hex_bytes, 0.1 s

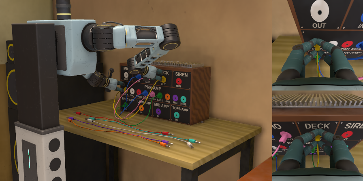R 126 260 1882, 62 33 71, 75 0 -66, 0, tips 18 -2 130, 19 6 132, -19 7 131, -19 -8 131. L -86 355 2071, 63 33 70, 74 0 -67, 0, tips 19 2 131, 19 -6 133, -19 -8 131, -19 8 131. Base. Camera 511, 0 18 98, 100 0 0

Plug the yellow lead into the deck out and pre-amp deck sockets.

7FD8017FB800800800FFF800800800800800800800800800800800800800800800800800800FEE800800800800800800800800800800800800800800800
